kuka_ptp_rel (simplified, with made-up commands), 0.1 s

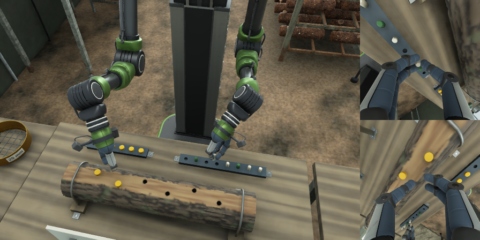R joints 0 14 106 27 -81 142, 609 -162 184, 14 3 -99, -73 -67 -13, 18, tips 0 -19 146, 12 17 147, -12 17 146. L joints 2 -17 121 38 -59 133, 460 153 96, 26 -17 -95, 75 -58 31, 1, tips 0 9 145, 12 -9 146, -12 -8 146. Torso joints 669. Base. Camera 993 159 945, -61 -15 -78, -21 98 -2

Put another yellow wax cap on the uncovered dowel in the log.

R: PTP_REL {A1 1.79, A2 -3.84, A3 3.04, A4 1.96, A5 2.18, A6 -2.20}
R: GRIP(18.0)
L: PTP_REL {A1 -2.50, A2 2.74, A3 0.01, A4 -1.98, A5 -1.24, A6 2.40}
L: GRIP(0.0)
SET_base({forward -0.5, left 0.1, turn_left 0.00})
